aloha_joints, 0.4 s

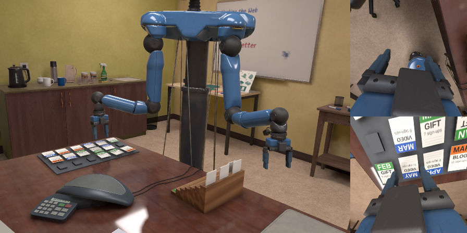R joints 63 -6 112 6 -109 -118, 237 -475 56, 7 10 -99, 83 -55 0, 61. L joints 42 6 104 0 -104 -20, 384 489 88, 8 7 -99, 38 -93 -4, 94. Torso joints 678. Base. Camera 1621 357 598, -93 -26 -25, -28 96 3
[0.733, 0.106, 1.815, -0.002, -1.818, -0.348, 1.00, 1.102, -0.105, 1.950, 0.110, -1.899, -2.053, 0.65, 0.678, 0.000, 0.000, 0.000]

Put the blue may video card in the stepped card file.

[0.732, 0.106, 1.816, -0.002, -1.818, -0.348, 1.00, 1.117, -0.097, 1.902, 0.097, -1.855, -2.076, 0.65, 0.678, 0.000, 0.000, 0.000]
